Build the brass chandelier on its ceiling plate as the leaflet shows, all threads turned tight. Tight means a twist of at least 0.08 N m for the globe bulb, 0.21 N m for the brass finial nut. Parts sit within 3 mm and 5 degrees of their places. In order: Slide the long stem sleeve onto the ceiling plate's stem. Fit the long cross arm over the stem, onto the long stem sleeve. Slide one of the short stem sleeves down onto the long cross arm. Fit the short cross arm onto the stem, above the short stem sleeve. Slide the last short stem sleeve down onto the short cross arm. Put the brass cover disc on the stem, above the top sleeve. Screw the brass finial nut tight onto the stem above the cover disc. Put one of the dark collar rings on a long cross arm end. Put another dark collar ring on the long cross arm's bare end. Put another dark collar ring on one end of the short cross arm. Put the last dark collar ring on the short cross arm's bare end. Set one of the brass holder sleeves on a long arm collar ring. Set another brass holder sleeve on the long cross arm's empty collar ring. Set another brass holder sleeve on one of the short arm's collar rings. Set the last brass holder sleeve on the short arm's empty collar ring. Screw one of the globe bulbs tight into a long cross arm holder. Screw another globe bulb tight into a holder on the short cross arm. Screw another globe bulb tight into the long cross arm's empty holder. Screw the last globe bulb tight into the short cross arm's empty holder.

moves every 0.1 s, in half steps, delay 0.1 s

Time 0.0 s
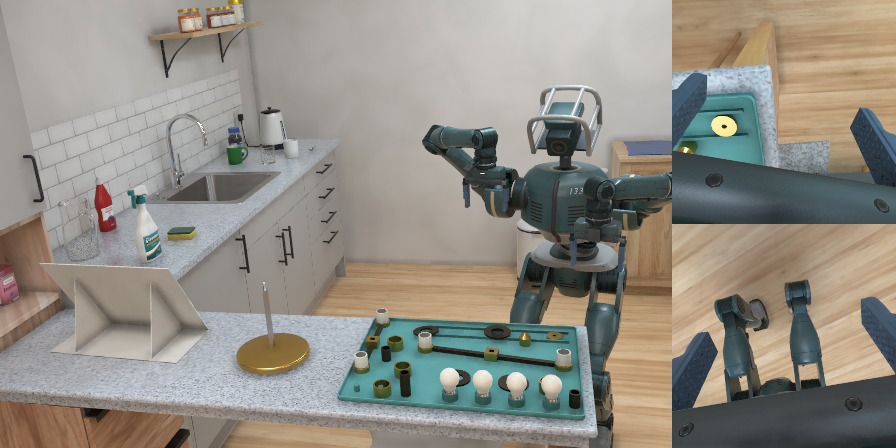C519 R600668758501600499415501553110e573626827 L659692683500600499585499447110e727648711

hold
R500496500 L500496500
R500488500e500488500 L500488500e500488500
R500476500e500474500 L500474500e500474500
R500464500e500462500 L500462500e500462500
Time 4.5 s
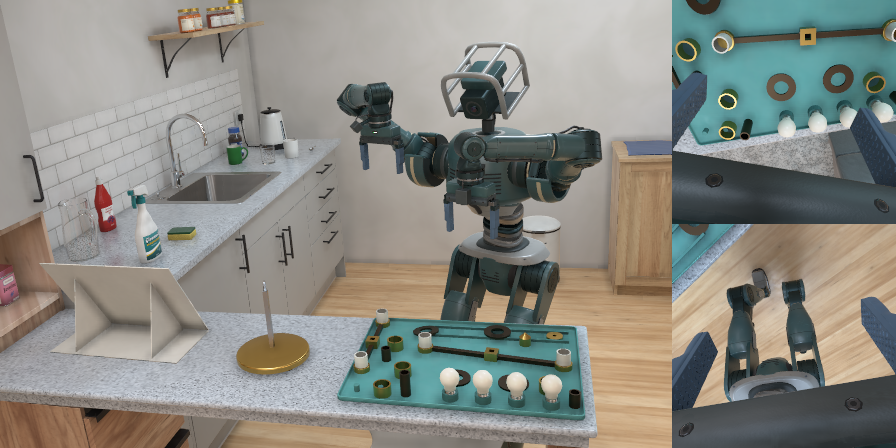C519 R514625731501600499424501565110e498584803 L561649648500600499576499435110e633605666

B561470483
B557471484
L500500500 B553473485
B548475487
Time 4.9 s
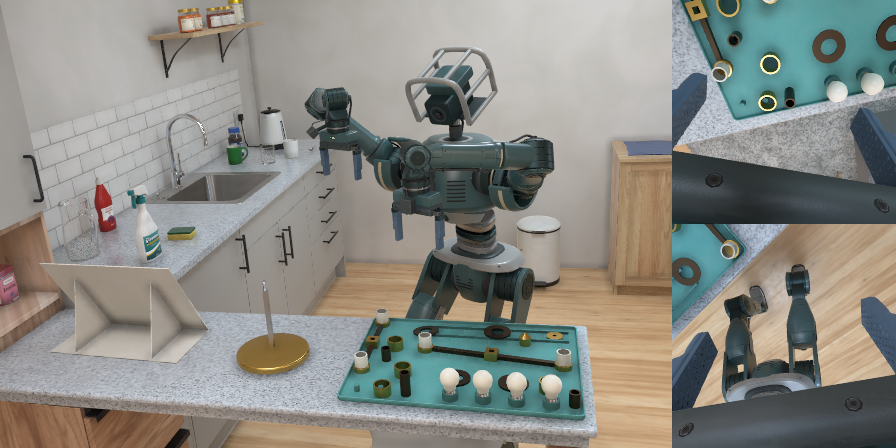C519 R486625725501600499427501568110e473584798 L529649640500600499573499431110e602605654

B543478489
B537481490
B531485491
B524488493
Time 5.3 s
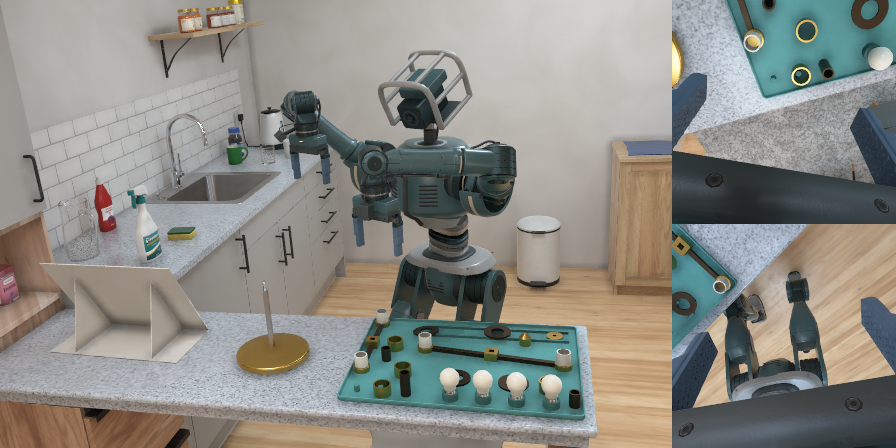C519 R467625721501600499429501571110e457584795 L508649635500600499571499429110e581605647

B517492496
B510495498
hold
hold
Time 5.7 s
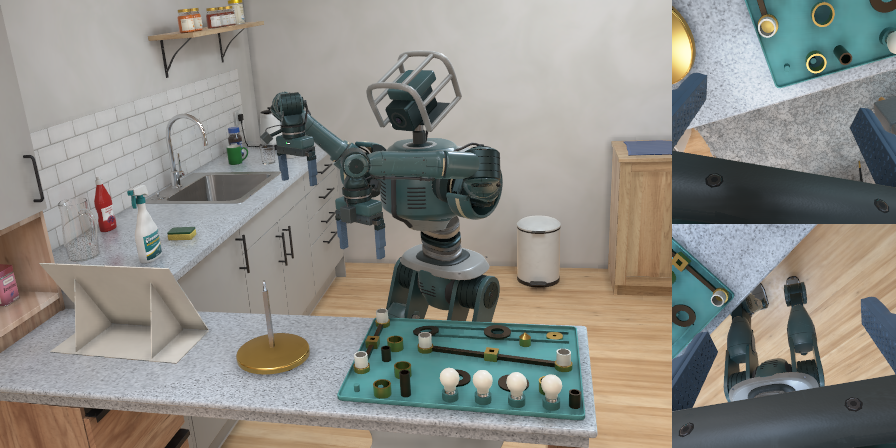C519 R462625720501600499430501571110e452584794 L502649634500600499570499429110e575605645

hold
hold
hold
hold
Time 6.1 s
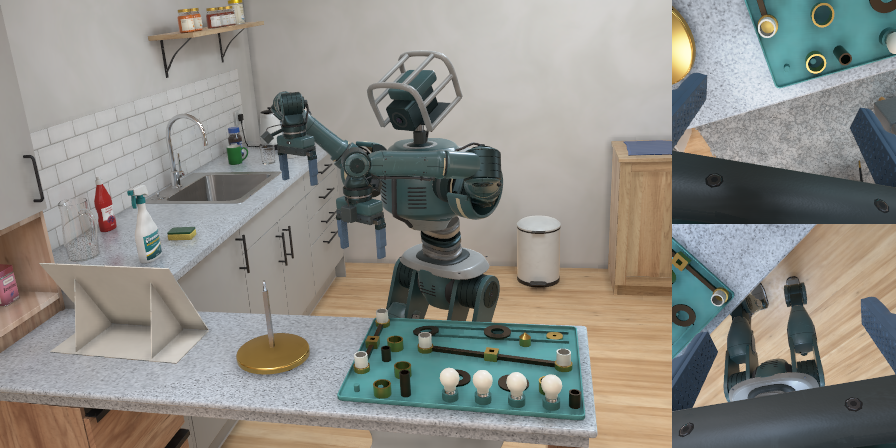C519 R462625720501600499430501571110e452583794 L502649634500600499570499429110e575605646

hold
R492500528 L508524488492490496500
R482500556 L515550474484476493500
R475500580 L523574465474452493500
R473500590e488526583 L528582459465430495500
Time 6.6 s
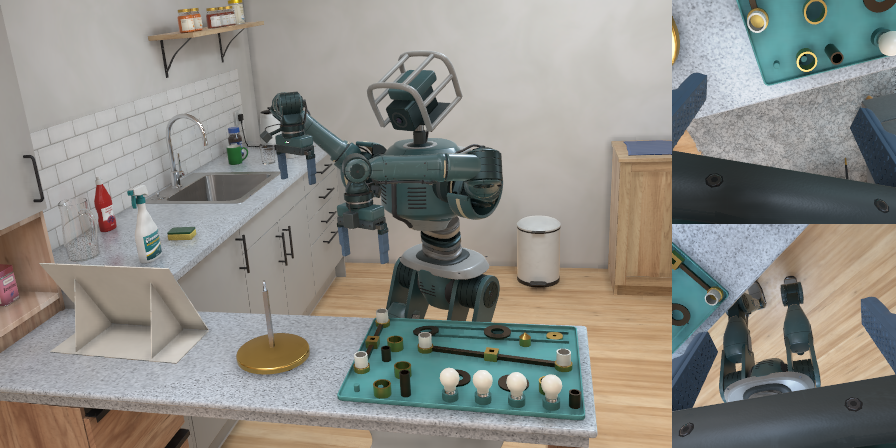C519 R460625728500600499430501571110e450587804 L504656631504600491578492438110e577607644

R471500591e493530586 L529578460463416502500
R473498590e495536579 L526562466462410510460
R475500577e495536566 L521548472463408518460
R481500559 L515540477465408524460
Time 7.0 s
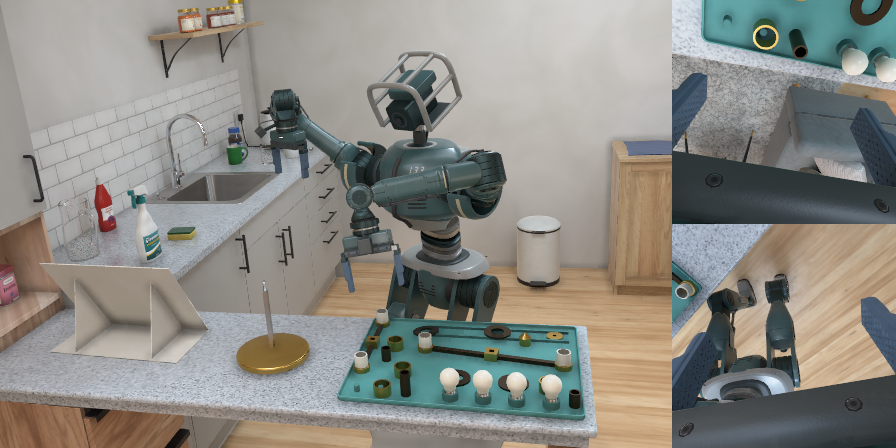C519 R454625747500600498430501571110e448594821 L510671623513595470599486497101e577608644

R491500533 L513534481467410529460
R496500511 L513530481467410532460
L512526483468412537464
L510526487468414539500e496520493
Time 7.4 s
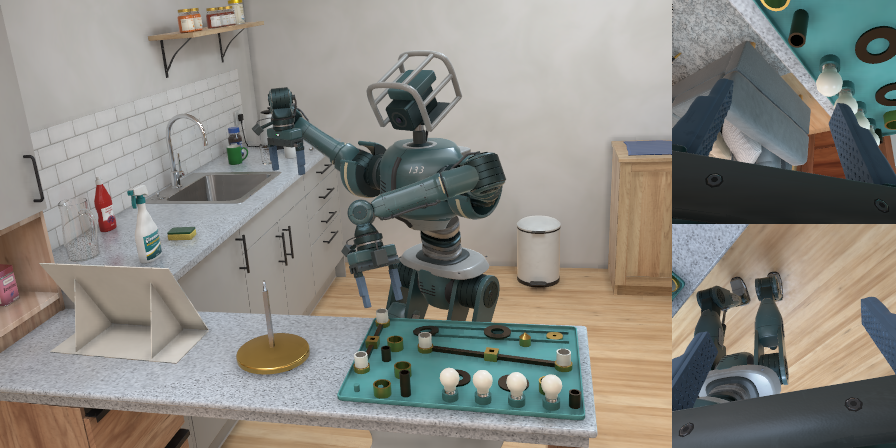C519 R452625753500600499430501571110e448596824 L513678619517589457580514559065e576609643

L508524488467414542500e500526490
L507522486468414547500e496522493
L507522486468416549500
L507522486469418551500
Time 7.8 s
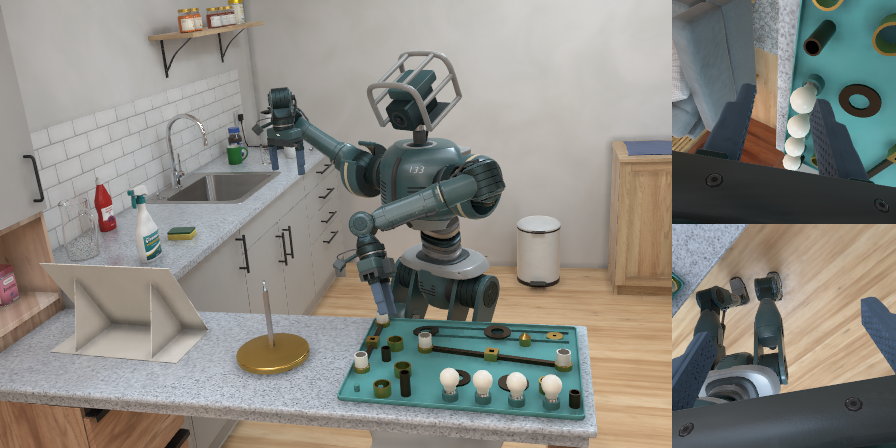C519 R452625753500600499430501571110e448596824 L514683616519583448523548585043e575614642

L507524486468420552500
L506526485469422554500
L506530485469422557500
L509534482466424559500
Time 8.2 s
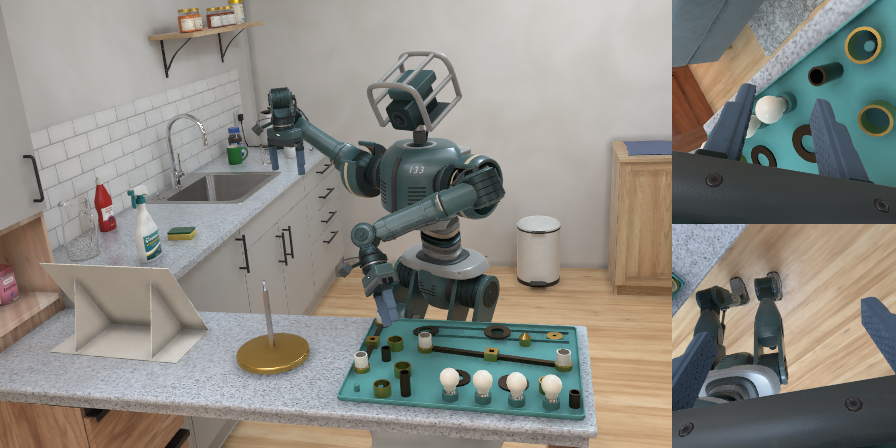C519 R452625753500600499430501571110e448596824 L516688613519578440455561565043e575619640

L510538481464426560500
L513542479464430563500
L515548474461434569500e502540493
L518552475459438567500
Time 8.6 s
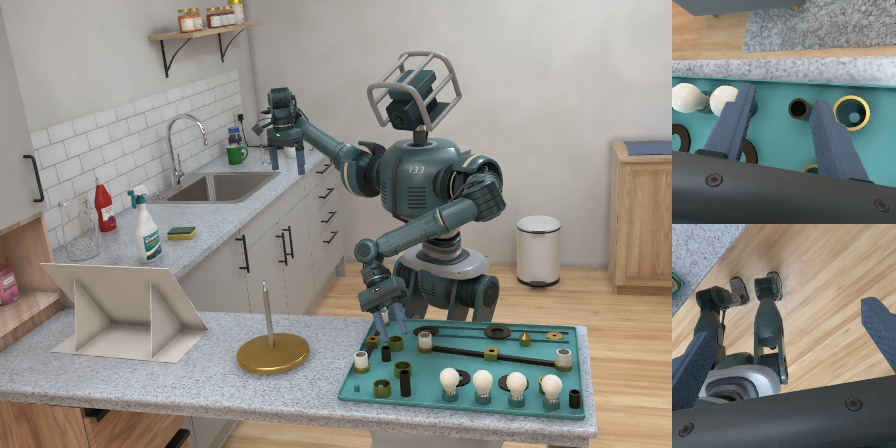C519 R452625753500600499430501571110e448596824 L518696609519570431409540515043e575627639

L516546479465452555500
L513536481473468540500
L508520488483482524500
L505510496492492512500
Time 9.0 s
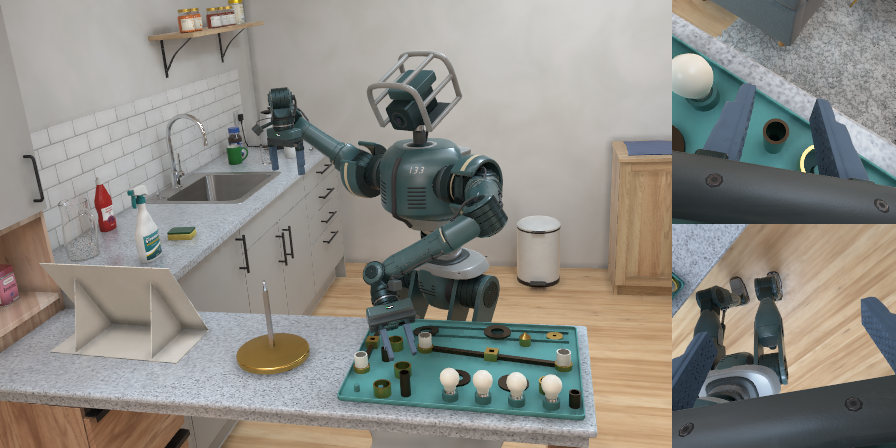C519 R452625753500600499430501571110e448596824 L521705605518560422402504480043e575635638

hold
hold
hold
L500524503
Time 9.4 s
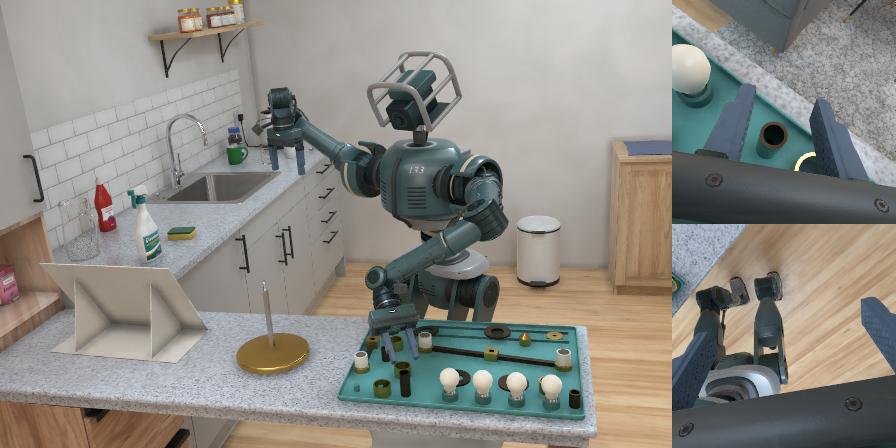C519 R452625753500600499430501571110e448596824 L522706604518559421402500478043e576635638

L498550507
R500500500 L499564506
L500558503
L500542500
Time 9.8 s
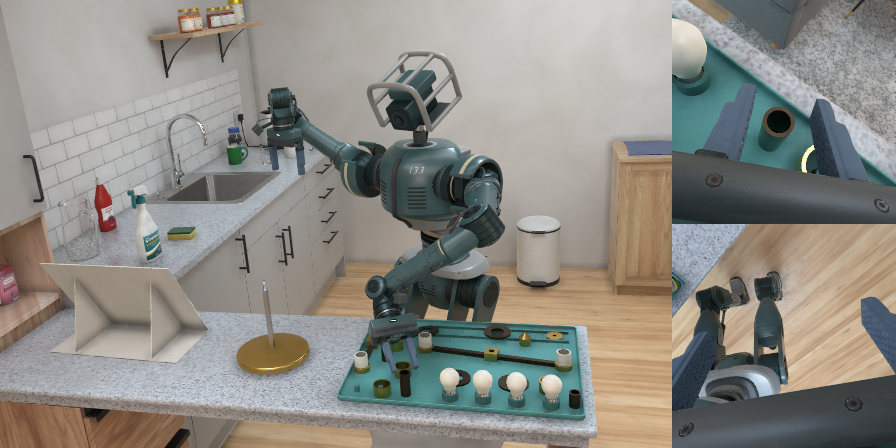C519 R452625753500600499430501571110e448596824 L521716605518559421402500478043e572642639

L500524500
L500512500501500502500
hold
hold
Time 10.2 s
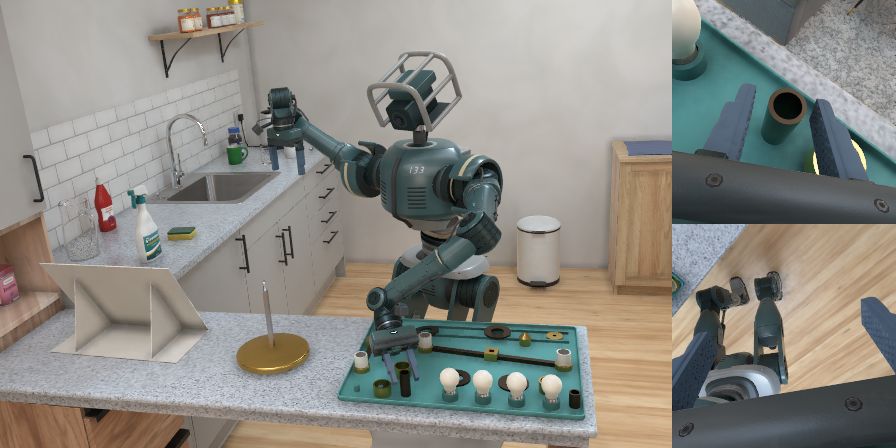C519 R452625753500600499430501571110e448596824 L521720605517559421402500478043e571644639

L500498500500500500471
hold
hold
hold
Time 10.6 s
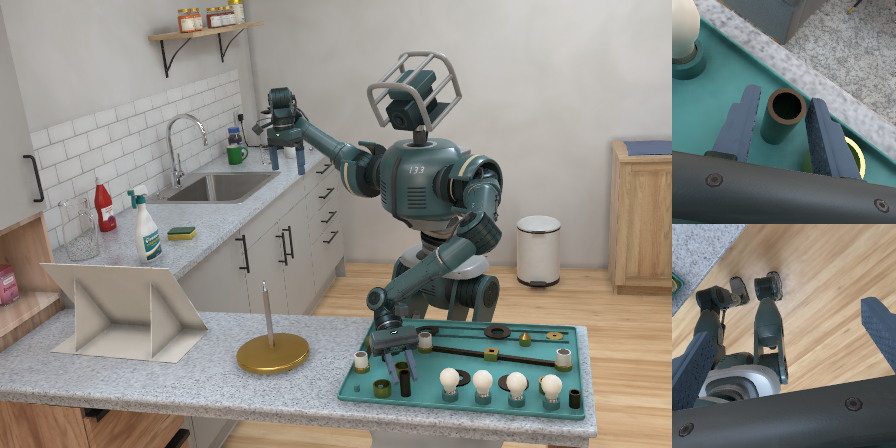C519 R452625753500600499430501571110e448596824 L521720605517559421402500478026e572644639

hold
hold
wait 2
L500474500e506478498
L495444504500502500500e507462496
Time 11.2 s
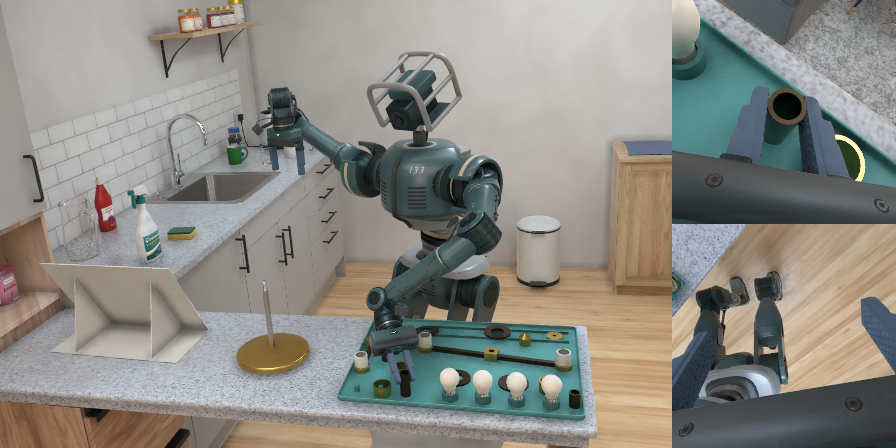C519 R452625753500600499430501571110e448596824 L521720605517559421402500479024e572642639

L468420518500510500500
L441414535500518500500
L418414549500528500500
L408420555500534500500
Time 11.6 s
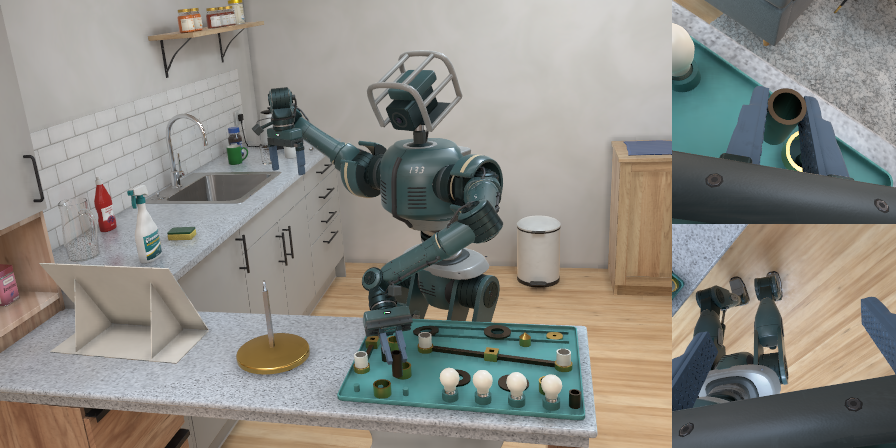C519 R452625753500600499430501571110e448596824 L513703610510559420401500488024e570633639

L402424560500540500500e463454515
L400426561500542500500
L399430563500544500500
L397432564500546500500
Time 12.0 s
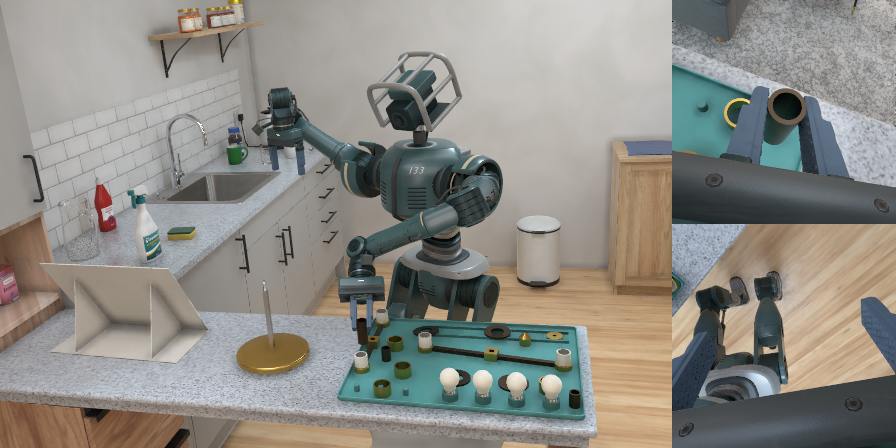C519 R452625753500600499430501571110e448596824 L492688623487559421401500517024e563624642

L396434565501550502500e471464518
L394434566501550502500e471462521
L395438568500548500500e467470522
L395442571500546500500e463476525
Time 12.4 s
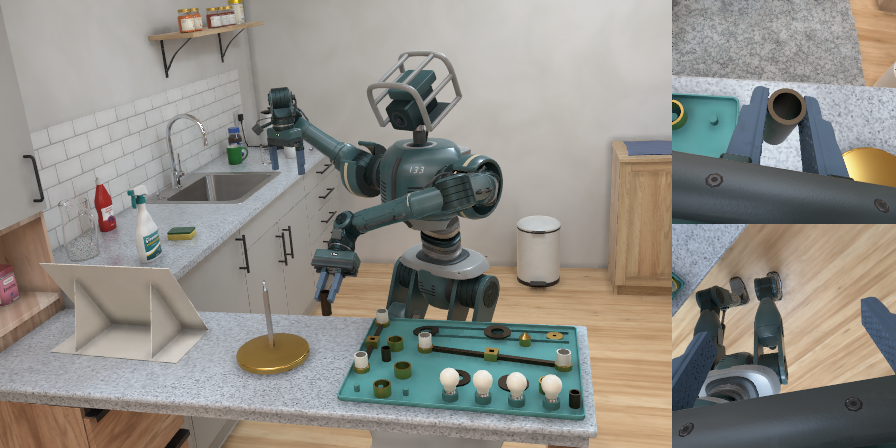C519 R452625753500600499430501571110e448596824 L470674637460560430413500550024e556617647

L395444571501542502500e459478529
L395448571501540502500
L395454571501536502500
L401464566500530500500
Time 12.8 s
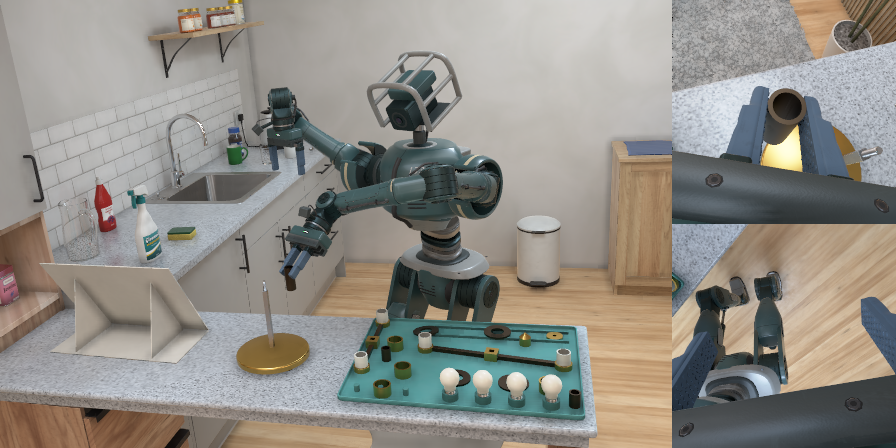C519 R452625753500600499430501571110e448596824 L448662652441560445432500573024e546614653

L425478551500520500500
L451488535501512502500
L474496516
L489500506
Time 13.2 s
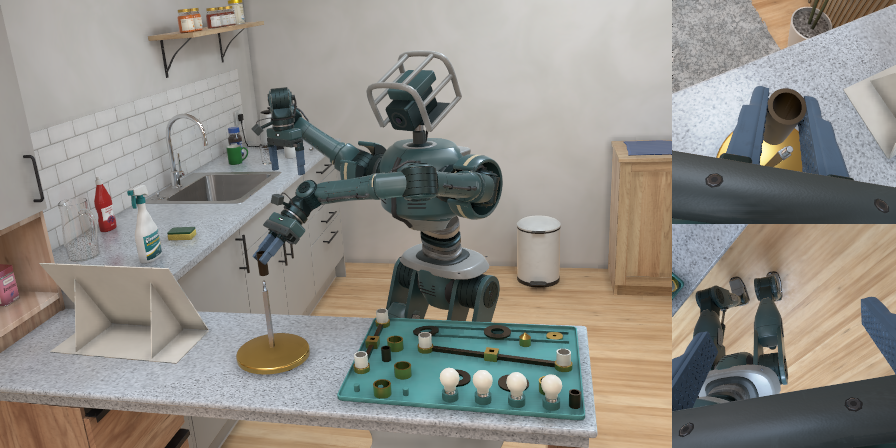C519 R452625753500600499430501571110e448596824 L434658661435560454442500582024e538615659

L497502503500502500500
hold
hold
hold
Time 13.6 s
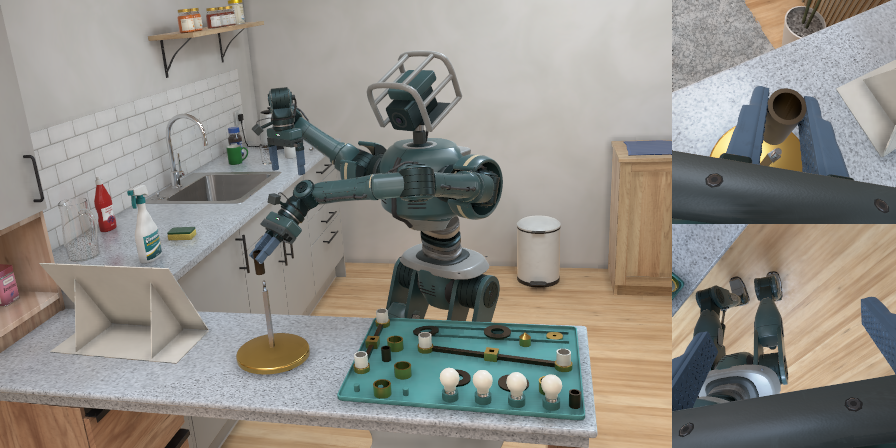C519 R452625753500600499430501571110e448596824 L433658662434560455443500582024e538616659

hold
L503516510e495498504
L505532522
L505534522498500501500
L503528510
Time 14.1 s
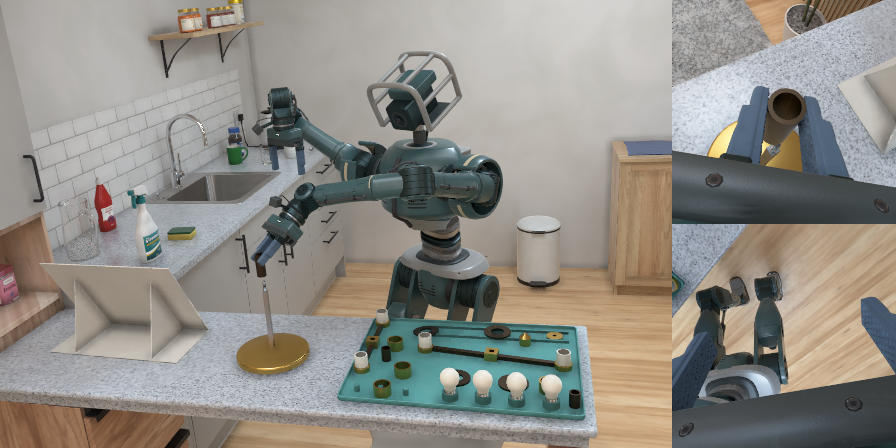C519 R452625753500600499430501571110e448596824 L434662665434560455443500582024e537616660

L501528502
L500532500
L500532500
L500530500
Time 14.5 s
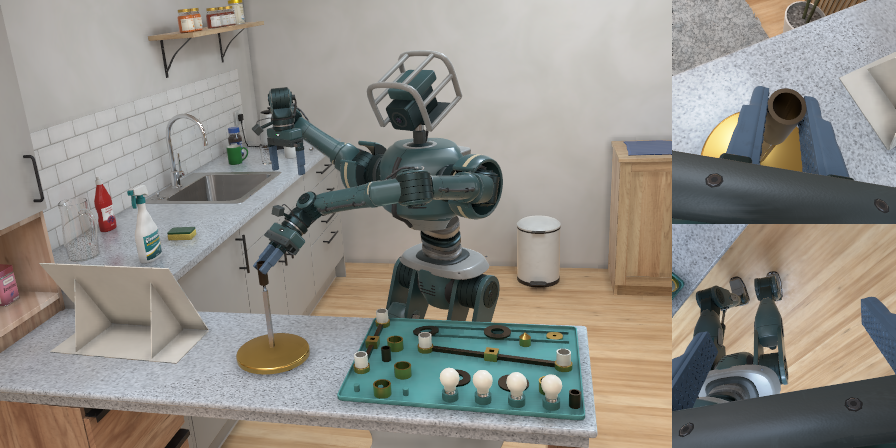C519 R452625753500600499430501571110e448596824 L434669665434560454443500582024e536620659

L500528500
L500522500
L500512500
hold
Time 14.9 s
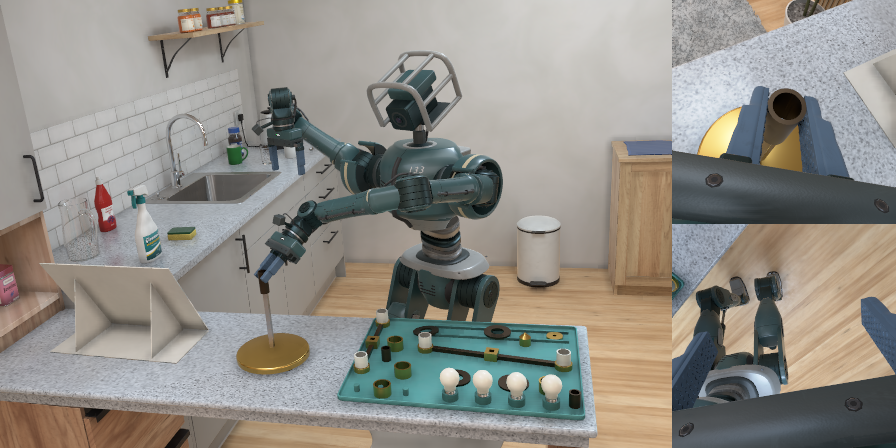C519 R452625753500600499430501571110e448596824 L434674665434560454443500582024e535623659

hold
hold
L500524500
L500548500
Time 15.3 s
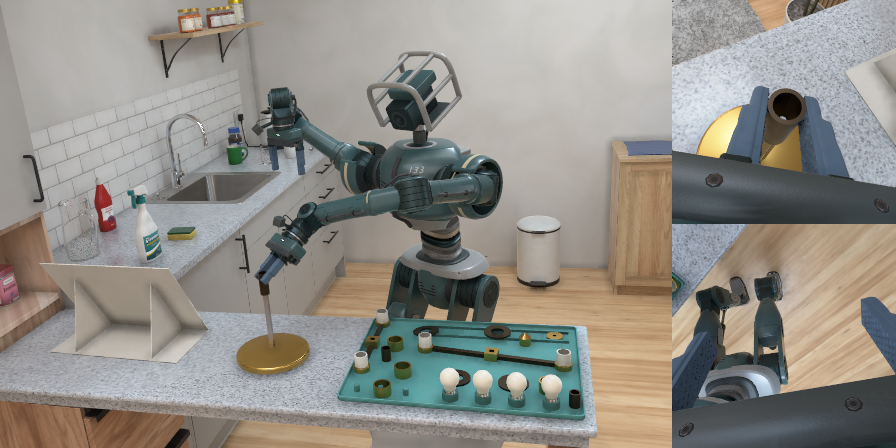C519 R452625753500600499430501571110e448596824 L434676666434560454443500582024e535623659

L499570498e490532503
L500578497
L500584497
L500586497500498500500
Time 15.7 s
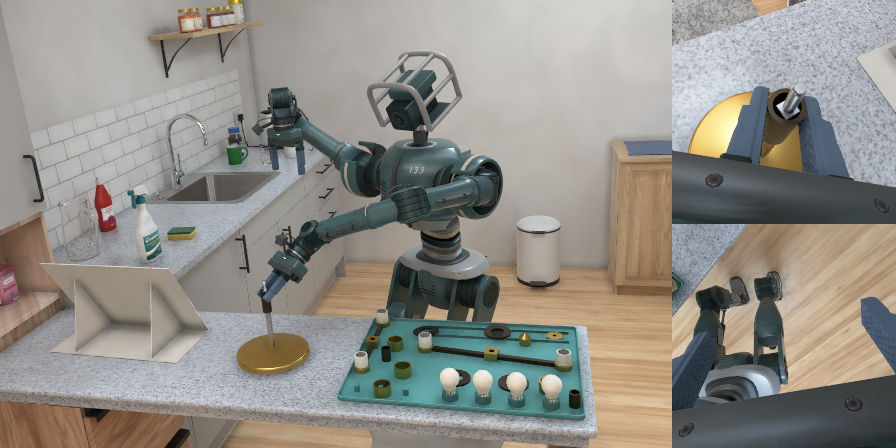C519 R452625753500600499430501571110e448596824 L434692666434560455443500582024e533632660

L499586496
L499582496e490550510
L499568496e493538511
L499550496e496526508
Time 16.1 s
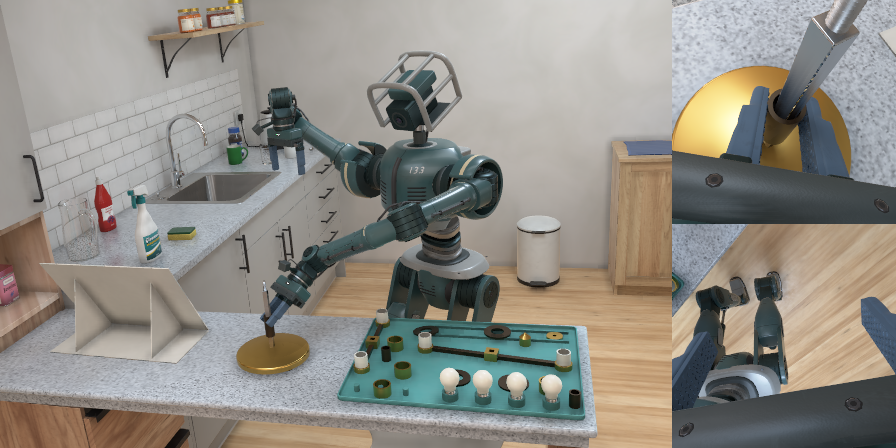C519 R452625753500600499430501571110e448596824 L434709666434560454443500582024e531643662

L499534496
L499524496
L499510496
hold
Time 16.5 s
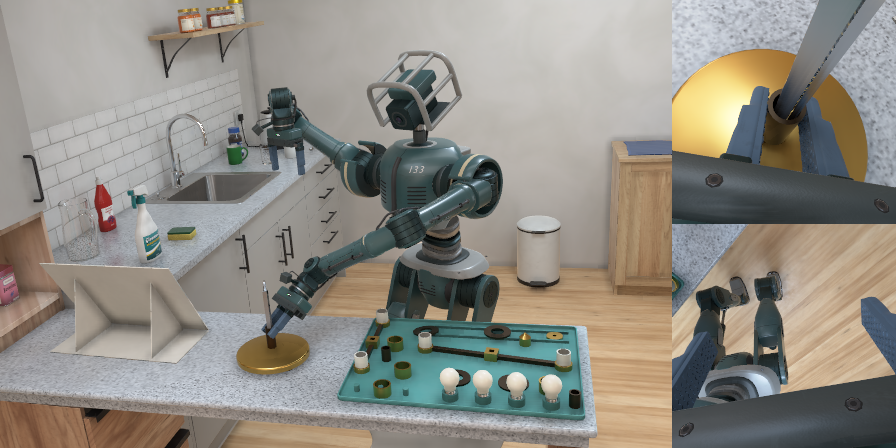C519 R452625753500600499430501571110e448596824 L434714666434560454443500582024e530646663

hold
hold
L500500500
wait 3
L499502498500500500515
hold
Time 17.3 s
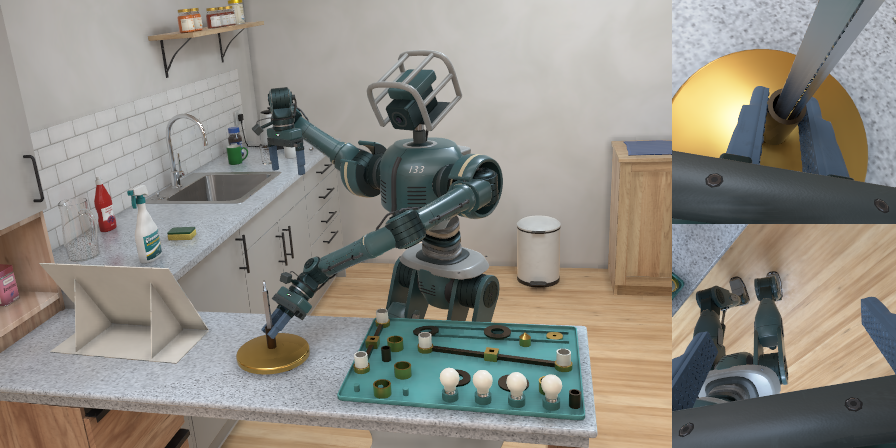C519 R452625753500600499430501571110e448596824 L434714666434559454443500582025e530646663

hold
hold
L508492506
L526478515
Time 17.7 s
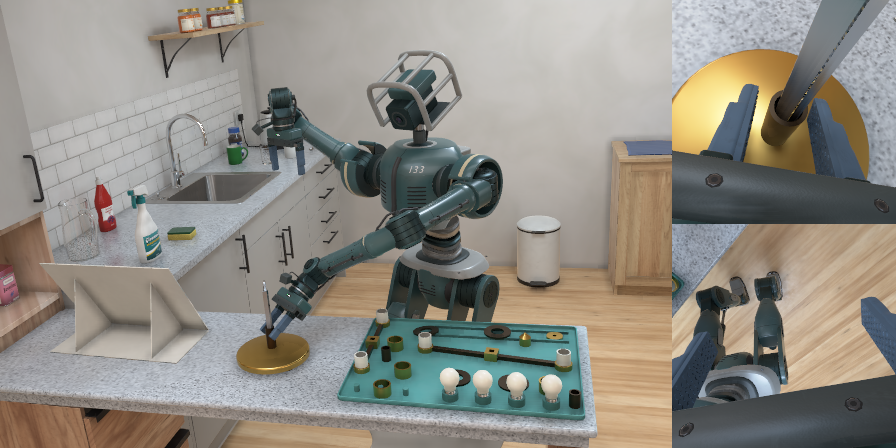C519 R452625753500600499430501571110e448596824 L434714666434560454443500582039e530646663

L552466519500504497500
L585462521499508493500e546450452
L612464517501512489511e567444443
L627472510503516487500e584448439
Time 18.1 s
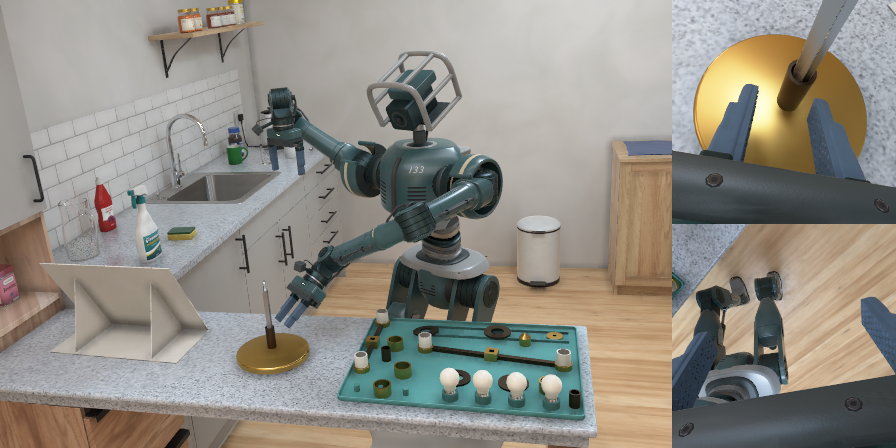C519 R452625753501600499430501571110e448596824 L450706670434562458447502585044e539637654

Re500498500 L631480499501520486500e595452440
L632492490501524486500e608458445
L634498483501526486500
L636510479503528485500e648498453
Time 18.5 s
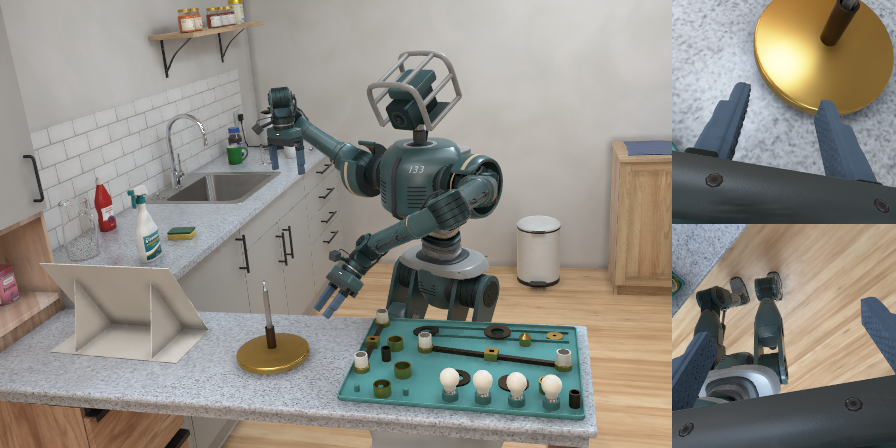C519 R452625753500600499430501571110e448596824 L478704669434569469462505592050e562628642

L632512475503530485500e678532462
L631518470503532485500e695546482
L631520467503534487500e701542511
L628518467502534490500e695528539
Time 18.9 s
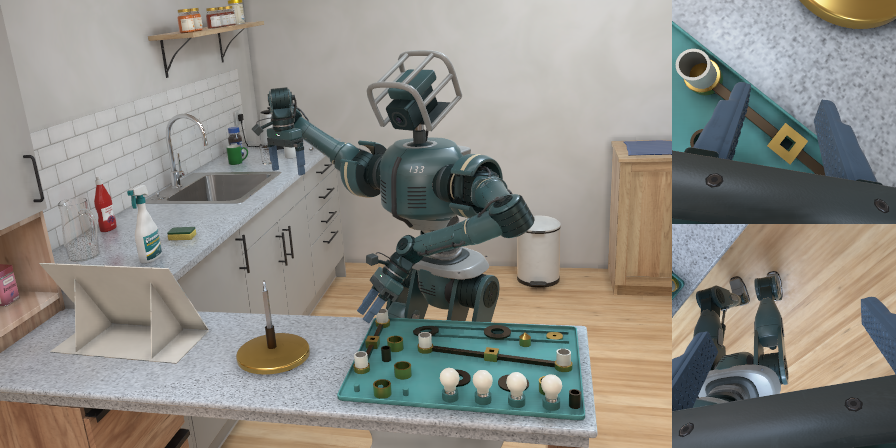C519 R452625753500600499430501571110e448596824 L506706663437576485484506599050e601636638

L623520467504532492500
L607518469503528495500
L592516471502526496500
L589516473502524496500
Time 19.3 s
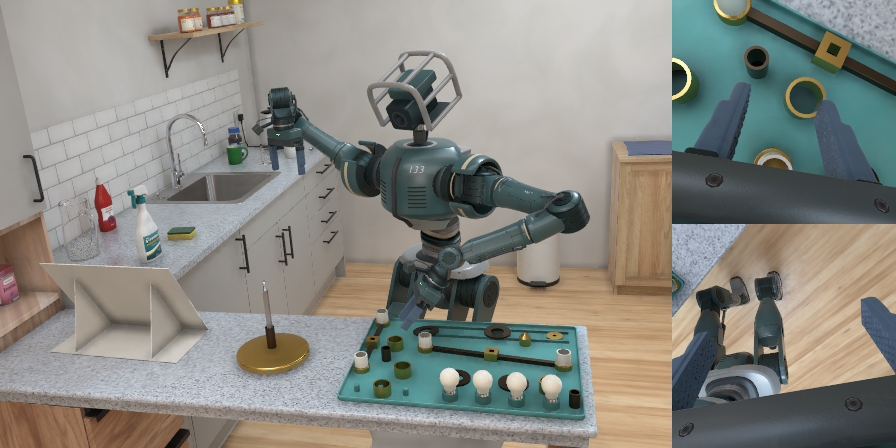C519 R452625753500600499430501571110e448596824 L529710657438579500505505600050e632638651

L592516471503524497500
L597516470503524497500e573512570
L608516468502526499500e563504570
L619516465503528500500e556506571
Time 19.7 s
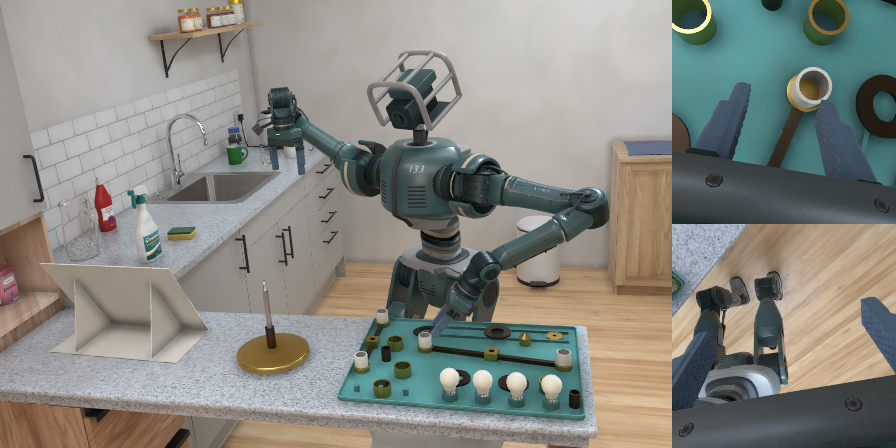C519 R452625753500600499430501571110e448595824 L550714650441580511522502598050e648641666

L621516465504526502500
L614510469503522503500
L590508478501516502500
L561504486500510500500
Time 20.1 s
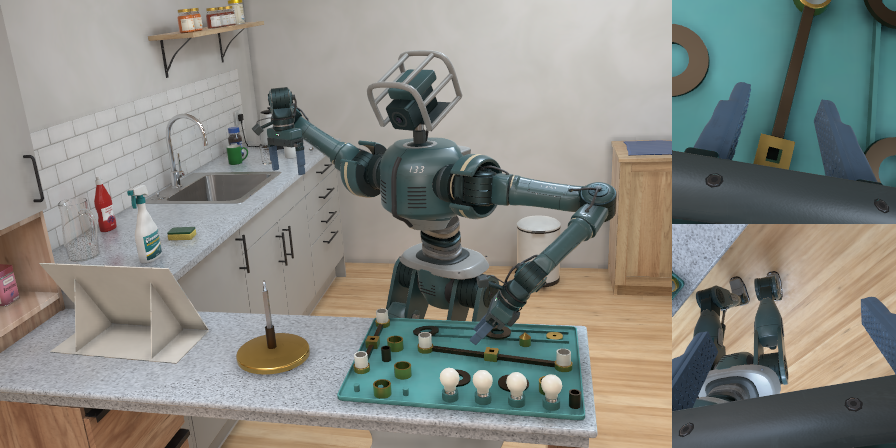C519 R452625753500600499430501571110e448596824 L573716644442578522536501593050e656643678

L532502492
L515502496
hold
L502500499
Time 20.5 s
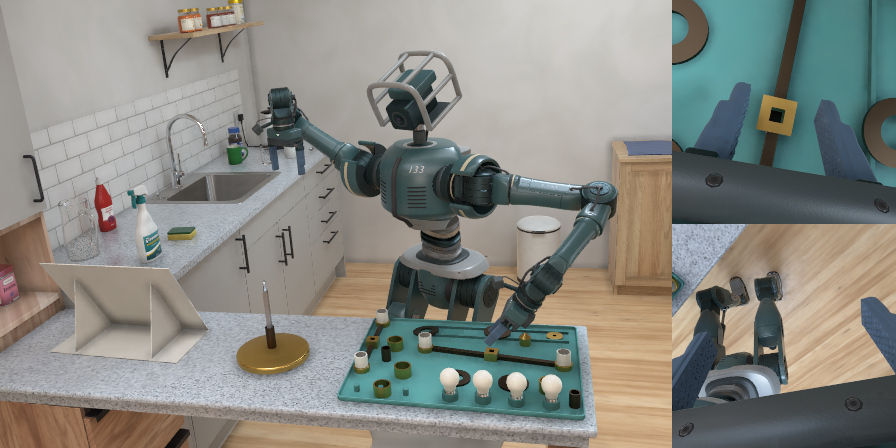C519 R452625753500600499430501571110e448596824 L578716643443579523538501592050e657643680

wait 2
L498524501502504499500e493510488
L496546501e486504473
L496552498e482492466
L500548500500502500500e483490470
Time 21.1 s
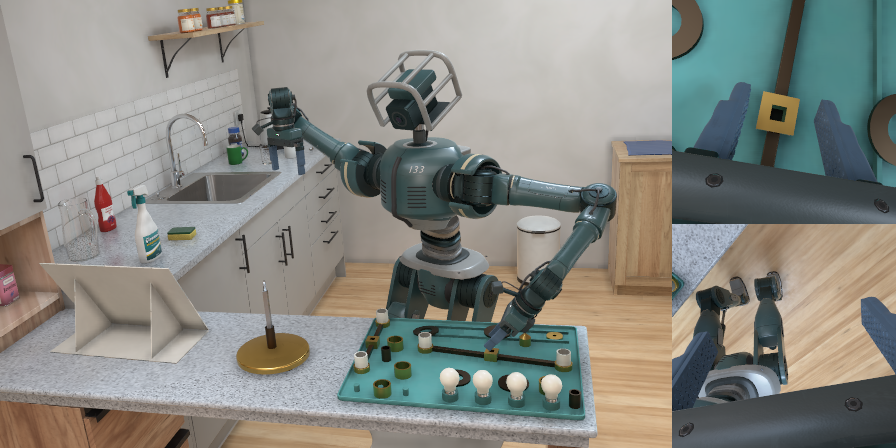C519 R452625753500600499430501571110e448596824 L577722643444579525540500592050e654643676

L500534500e485494476
L500520500e490494485
L501512502e495494491
hold
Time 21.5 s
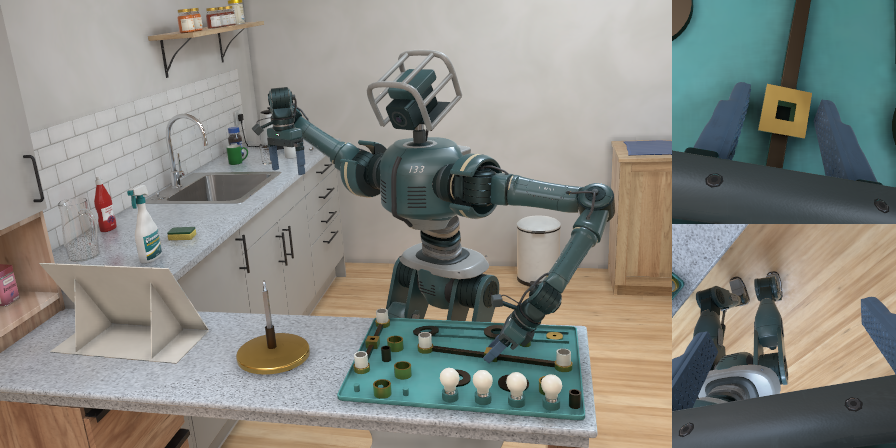C519 R452625753500600499430501571110e448596824 L577729643444579525541500591050e652642672

hold
L499498498500500500471
hold
L500500500
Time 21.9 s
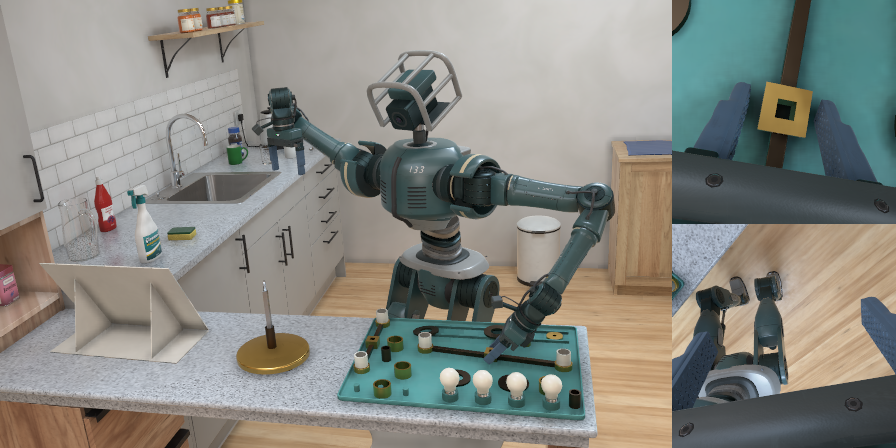C519 R452625753500600499430501571110e448596824 L577729643444579525541500591050e652642672

hold
hold
L500500500
hold
hold
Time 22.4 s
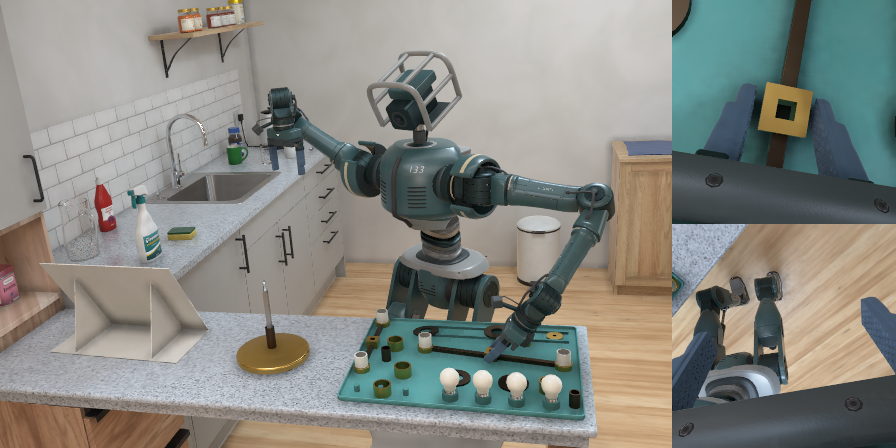C519 R452625753500600499430501571110e448596824 L577729643444579525541500591033e652642672

hold
hold
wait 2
L491474502
L475446505
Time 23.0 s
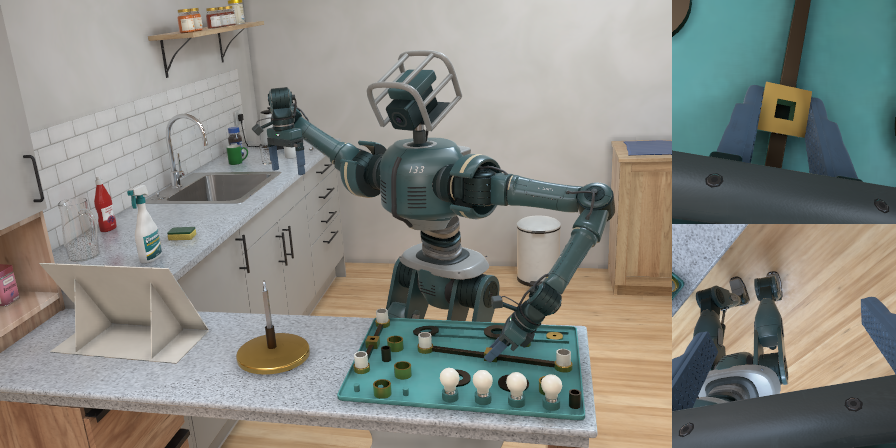C519 R452625753500600499430501571110e448596824 L577729643444579525541500591032e652642672

L445422512500498500500
L416412517
L398410521501498502500
L393414521501498502500
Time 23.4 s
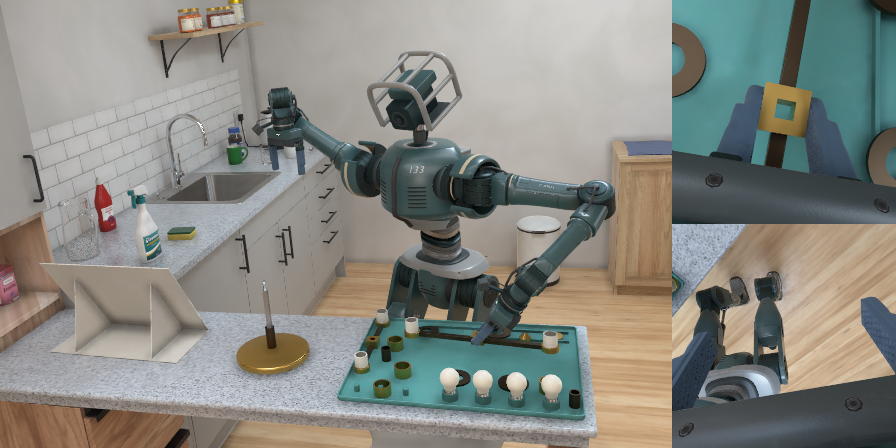C519 R452625753500600499430501571110e448596824 L564713645444579524539500592032e651640670

L391418522501496502500
L388420522501496502500
L387422523501496502500
L384424523501496502500
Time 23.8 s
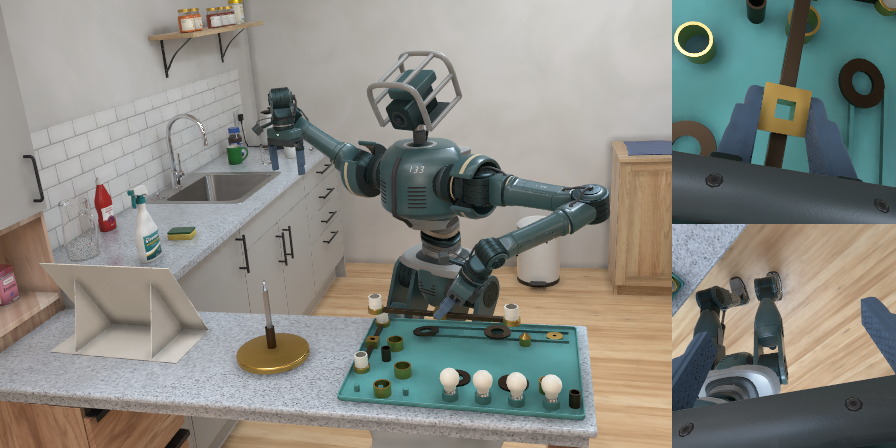C519 R452625753500600499430501571110e448596824 L541696650443579522536500593032e641639658

L384428526501496502500e411480433
L383430524501496502500e401470436
L381434522501496502500e393462443
L381438522500496503500e387460453
